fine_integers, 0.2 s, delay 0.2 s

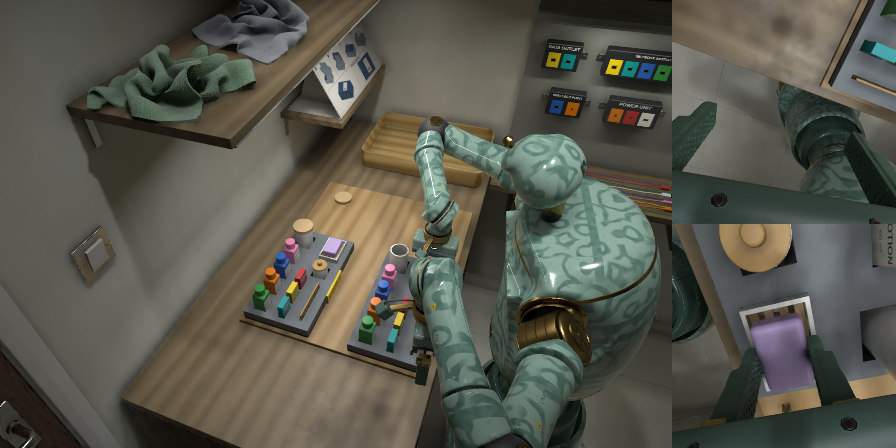R 327 -102 73, 0 0 -100, 99 -13 0, 39. L 318 266 230, 0 0 -100, 0 -100 0, 110. Base. Camera 328 828 1058, 20 -72 -67, -97 -25 -3
32676,-10236,7303,23631,20683,-87,3935,31839,26585,23018,31414,17,-25,11000,0,0,0

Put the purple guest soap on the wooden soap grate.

32740,-10242,6958,23625,20694,-71,3543,31847,26582,23017,31417,14,-16,11000,2,-4,3
